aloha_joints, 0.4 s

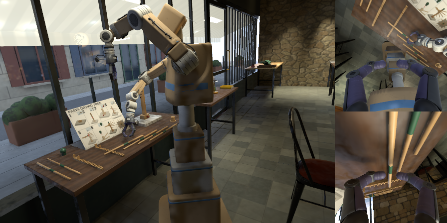R joints 63 30 -106 80 -27 0 -6, 406 -107 46, 13 55 -83, -78 57 26, 22, tips 0 -20 130, 0 19 130. L joints 143 -13 -133 72 -51 65 -92, 405 48 459, 0 0 -100, 0 -100 0, 22, tips 0 20 130, 0 -19 130. Torso joints 586. Base. Camera 147 1193 582, -2 -96 -28, -100 5 -8
[2.504, -0.225, -2.313, 1.248, -0.891, 1.141, -1.614, 0.17, 0.000, 0.020, 0.130, 0.000, -0.019, 0.130, 1.107, 0.520, -1.842, 1.393, -0.475, 0.001, -0.111, 0.17, 0.000, -0.020, 0.130, 0.000, 0.019, 0.130, 0.586, 0.000, 0.000, 0.000]

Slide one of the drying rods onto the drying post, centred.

[2.504, -0.225, -2.313, 1.248, -0.891, 1.141, -1.614, 0.17, 0.000, 0.020, 0.130, 0.000, -0.019, 0.130, 1.049, 0.478, -1.852, 1.295, -0.430, 0.028, -0.156, 0.17, 0.000, -0.019, 0.130, 0.000, 0.019, 0.130, 0.586, 0.000, 0.000, 0.000]
